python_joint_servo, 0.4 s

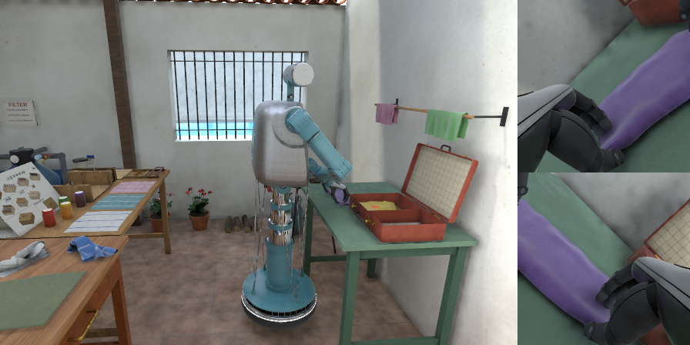R joints 47 6 -106 90 -5 -85 107, 364 34 27, 17 0 -98, 98 1 17, 32, tips 15 23 124, 21 70 125, 4 70 125. L joints 10 49 -60 112 -21 -56 83, 362 226 25, 17 0 -98, -98 -1 -17, 31, tips 15 -24 124, 21 -70 126, 4 -70 125. Torso joints 402. Base. Camera -260 -1624 682, 8 96 -27, 100 -8 0
right.servo_j([0.818, 0.105, -1.856, 1.567, -0.095, -1.481, 1.860])
right.gripper.move(0.032)
right.move_thumb(0.015, 0.023, 0.124)
right.move_index(0.021, 0.070, 0.125)
right.move_middle(0.004, 0.070, 0.125)
left.servo_j([0.172, 0.858, -1.056, 1.961, -0.359, -0.971, 1.448])
left.gripper.move(0.031)
left.move_thumb(0.015, -0.024, 0.124)
left.move_index(0.021, -0.070, 0.126)
left.move_middle(0.004, -0.070, 0.125)
torso.move(0.402)
base.move(0.000, 0.000, 0.000)

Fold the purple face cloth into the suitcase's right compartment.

right.servo_j([0.813, 0.106, -1.857, 1.579, -0.099, -1.494, 1.860])
right.gripper.move(0.030)
right.move_thumb(0.015, 0.024, 0.124)
right.move_index(0.021, 0.069, 0.125)
right.move_middle(0.004, 0.069, 0.125)
left.servo_j([0.162, 0.866, -1.055, 1.975, -0.365, -0.977, 1.452])
left.gripper.move(0.030)
left.move_index(0.021, -0.069, 0.126)
left.move_middle(0.004, -0.069, 0.125)
